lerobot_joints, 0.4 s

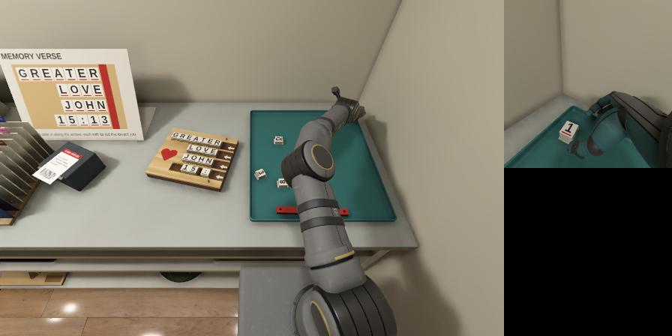R joints -16 74 -63 61 55 25 62, 715 -201 44, 61 10 -79, 16 -99 0, 33, tips 13 8 104, 13 70 105, 6 36 62. Torso joints 449. Base. Head 0 53. Camera 15 159 633, 61 0 -80, 0 -100 0
{"j1.pos": -16.4, "j2.pos": 74.3, "j3.pos": -63.1, "j4.pos": 61.2, "j5.pos": 55.2, "j6.pos": 24.9, "j7.pos": 61.8, "grip.pos": 41, "thumb_x.pos": 12.8, "thumb_y.pos": 7.7, "thumb_z.pos": 104.4, "index_x.pos": 13.2, "index_y.pos": 70.1, "index_z.pos": 105.3, "middle_x.pos": 5.6, "middle_y.pos": 36.2, "middle_z.pos": 62.0, "t1.pos": 448.9, "forward.pos": 0.0, "left.pos": 0.0, "turn_left.pos": 0.0, "pan.pos": -0.1, "tilt.pos": 52.6}

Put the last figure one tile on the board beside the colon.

{"j1.pos": -12.5, "j2.pos": 80.9, "j3.pos": -66.8, "j4.pos": 49.4, "j5.pos": 53.4, "j6.pos": 28.7, "j7.pos": 70.2, "grip.pos": 31, "thumb_x.pos": 12.8, "thumb_y.pos": 12.7, "thumb_z.pos": 104.4, "index_x.pos": 13.2, "index_y.pos": 65.1, "index_z.pos": 105.4, "middle_x.pos": 5.6, "middle_y.pos": 36.1, "middle_z.pos": 62.0, "t1.pos": 448.9, "forward.pos": 0.0, "left.pos": -0.2, "turn_left.pos": 0.0, "pan.pos": -0.1, "tilt.pos": 52.6}
